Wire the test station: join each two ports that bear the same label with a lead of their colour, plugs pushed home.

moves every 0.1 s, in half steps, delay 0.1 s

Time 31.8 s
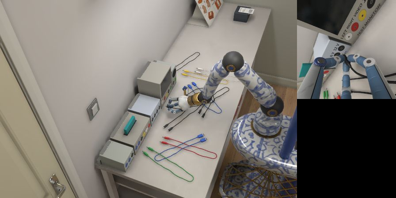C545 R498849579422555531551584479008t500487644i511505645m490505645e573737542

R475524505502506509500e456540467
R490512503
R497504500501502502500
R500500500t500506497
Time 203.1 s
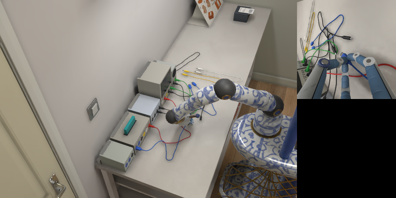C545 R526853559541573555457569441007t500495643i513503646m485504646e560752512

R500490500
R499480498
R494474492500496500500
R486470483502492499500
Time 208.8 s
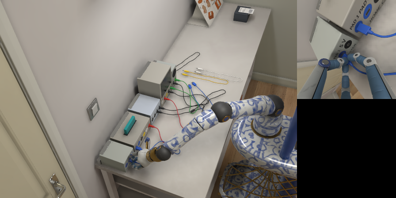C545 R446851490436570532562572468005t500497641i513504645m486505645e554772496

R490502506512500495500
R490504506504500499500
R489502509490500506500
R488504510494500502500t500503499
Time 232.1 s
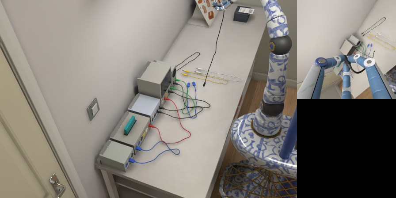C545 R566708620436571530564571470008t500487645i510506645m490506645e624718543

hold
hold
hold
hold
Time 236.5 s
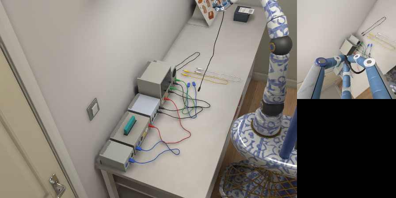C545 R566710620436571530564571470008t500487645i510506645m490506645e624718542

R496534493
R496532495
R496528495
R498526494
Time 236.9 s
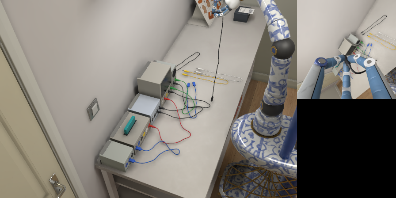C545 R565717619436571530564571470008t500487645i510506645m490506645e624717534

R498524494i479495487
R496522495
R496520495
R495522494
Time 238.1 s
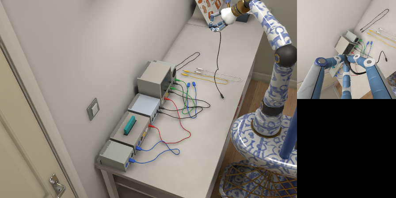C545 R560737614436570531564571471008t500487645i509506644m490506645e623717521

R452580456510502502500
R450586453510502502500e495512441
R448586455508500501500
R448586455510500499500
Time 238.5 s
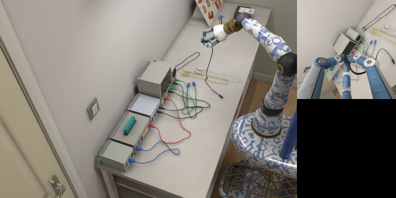C545 R550754605435567536563574475008t500487645i509506644m490506645e623719509

R449584452511500501500
R449586452510500502500
R449586452508500501500
R448586455508500501500
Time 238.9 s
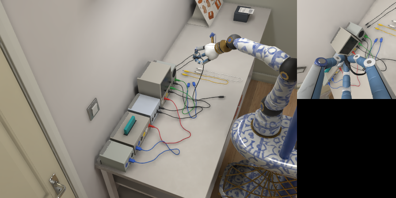C545 R538773595435564541562576481008t500487645i509506644m490506645e624721503

R447584453510500502500
R447584453511498501500
R448586455511498501500
R447586456510500502500
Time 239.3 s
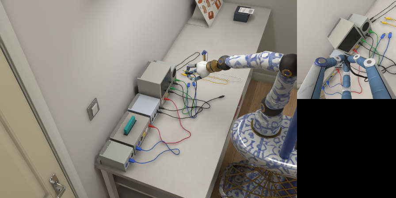C545 R526792585434560546562577488008t500486645i509506644m491506645e625719508

R447586456510500502500
R444584453510500502500
R446584452510500502500
R445584455510500502500
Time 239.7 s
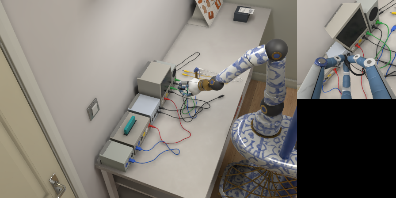C545 R515811575434556550561579493008t500486645i509506644m491506645e616718533

R447584456510500502500
R445586457510500502500
R443588461510500502500
R443590470511500501500t500504498m521495487
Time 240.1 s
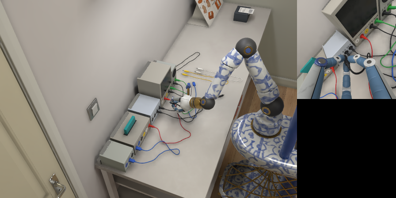C545 R503830566434552554561579499008t500486645i509506644m491506644e591731557

R442586478511500501500
R445576491510500502500
R451562505507500502500i480495488
R464544513504498502500
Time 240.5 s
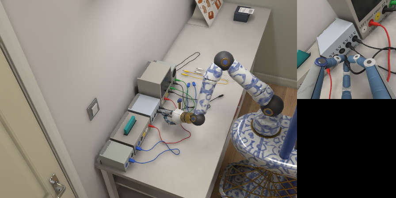C545 R491847562434547558561579505008t500487645i509506644m491506644e567751560

R475528514
R487512509
hold
R500498503
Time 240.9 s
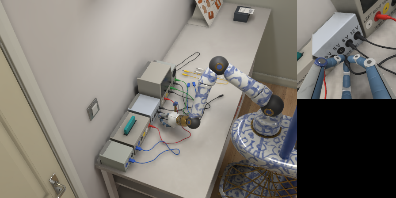C545 R486853564433546558560580506008t500487645i509506644m491506644e562758561

hold
Rm521495488
hold
hold
R495500504502494506500
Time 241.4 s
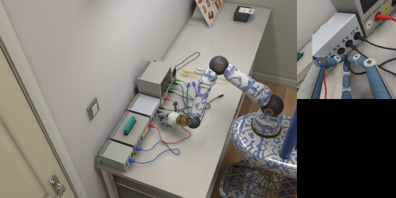C545 R486853564433546558560580506008t500487645i509506644m491506644e562758561

R492502506505486509500m521495487
R492502509504486507500
R492502509502492506500
R491502505
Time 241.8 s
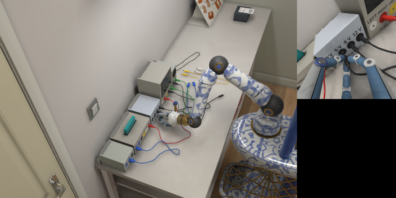C545 R484853565427541554556582512008t500487645i509506644m491506644e562759563

R490500503
R491498505500498500500
R491498505
Rm520495488
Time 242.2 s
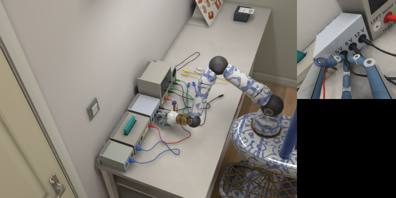C545 R482853566425540553554583514008t500487645i509506644m491506644e562760564

Ri481496490m520496489
Ri481495489
hold
Rt500507497i476492484m524493484
R494500505500496500500t500511494i472489479m528490479
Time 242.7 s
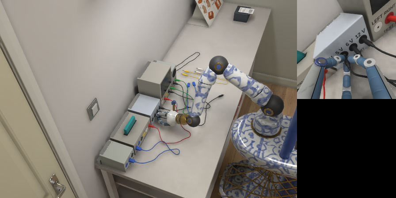C545 R482853566425540553554583514008t500487645i509507644m491506644e562760564

R491500508500494500500t500512494i471489478m529489478
R488502510i472489480
R485502510500498500500i474490482
R487502509m528490480
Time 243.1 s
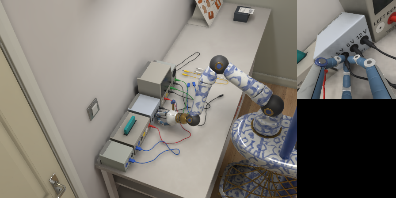C545 R481853567424540551554583515006t500488645i508507644m491506644e563760565

hold
hold
hold
R495500504t500505497i486494492m515494491
R498498501t500499500i499500500m501500500
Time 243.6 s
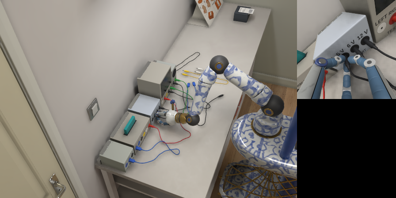C545 R480853567424541550554583516006t500488644i508507644m491506644e563760565

R498498501i501500500m500501500
R498500501500500503500t500499500i501501500m500501500
R506500500495500510500t500498500i501501499m499500499
R512502498489500518500t500497500i502501500m499500499
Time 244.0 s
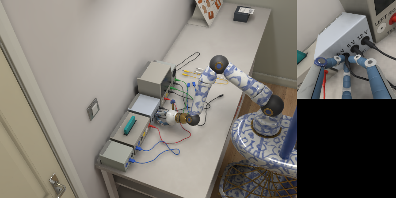C545 R480853567423540550553583515010t500487645i510508644m489508645e563760565

R516504497484500524500t500498500
R517504496482500528500
R517502496481498530500i502503500
R516504494481498530500
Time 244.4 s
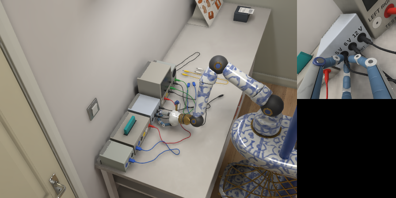C545 R483853566418532547539592506013t500484645i511508644m488508644e563764570

R516502494482500531500t500498501i505503502m497501501
R515502495485500529500t500497502i507503503m496502502
R510502497490500519500t500496502i507502503m496502502
Ri504500501m497501501
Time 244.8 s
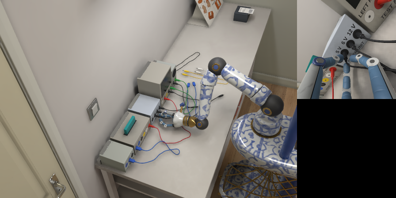C545 R486853565412519543519598494019t500483645i515511645m486509645e563772576

hold
Rt500499500i500499500
Rt500503500i499499500m502499500
R499498498t500505500i497498500m503498500
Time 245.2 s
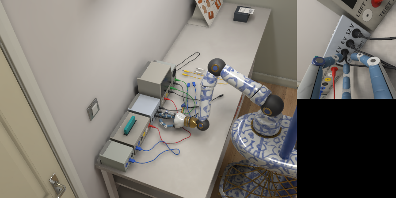C545 R487853564411517543515599492024t500480647i518510646m483510646e563774576

R497498497t500505500i496498500m504498500
Rt500505500i496498500m504498500
Rt500505500i496498500m504498500
Rt500505500i496498500m504498500
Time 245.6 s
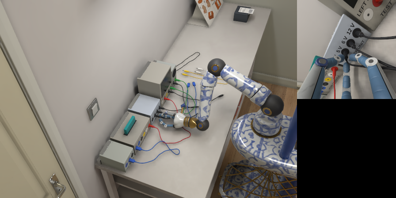C545 R486853564411517543515599492014t500487647i514508646m487508646e563774576

Rt500503500i496498500m504498500
R500498503i496498500m503498500
Rt500503498i497498498m503498498
R497498505t500508496i492495495m508495495
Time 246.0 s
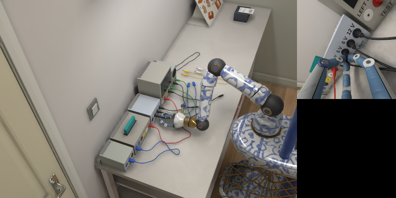C545 R486853564411517543515599492005t500490647i510506647m491506647e563774576

R490498506t500509496i492495495m509494495
R488498508t500507497
R485500507t500510496i489493494m512492493
R484502509t500511494i487492492m513491491
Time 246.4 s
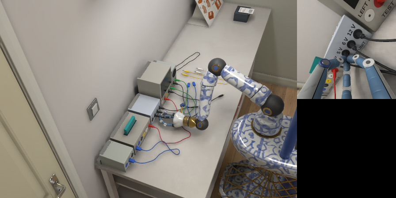C545 R485853565411517543515599492002t500493645i508505645m492506645e563774576

R481500508t500511494m514490491
R478500511t500511494i486491491
R476500512m514489491
Rt500512494i485490490m516488490
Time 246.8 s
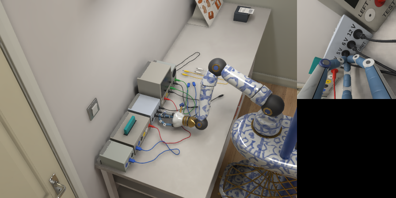C545 R485853565411517543516598492001t500494645i508506645m493507645e563774576

R478500511500500500500t500512493i484490489m516488489
Ri483490489m517487489
Rt500512493
R479500510
R490500506t500506496i489493493m511491493
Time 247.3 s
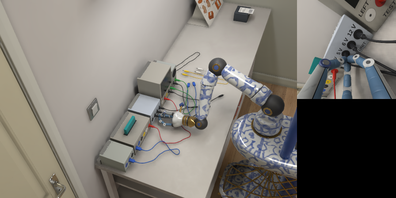C545 R484853565411518542516598492001t500495644i508505645m493507644e563773577

R497498503t500494500i500499499m499497499
R497498503t500486502i508504502m491502502
R497498503500500500500t500485503i509505502m489504502
R503498500495500488500i510506502m490505502
